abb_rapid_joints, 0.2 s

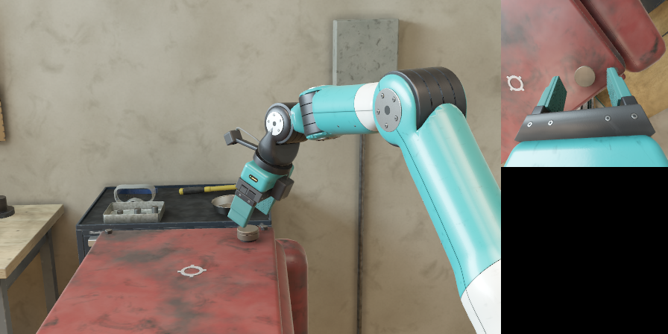R joints 65 33 76 -20 46 165, 544 -608 58, 38 -24 -90, -53 -85 0, 68. Torso joints 913. Camera 524 503 441, 2 -96 -26, -100 -1 -3
MoveAbsJ [65.2,33.3,76.4,-20.4,45.9,164.6], vmax, fine, tool0;
g_MoveTo 68.0;
Set_torso [913.3];

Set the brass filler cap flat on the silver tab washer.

MoveAbsJ [64.5,35.4,76.4,-19.3,43.8,163.8], vmax, fine, tool0;
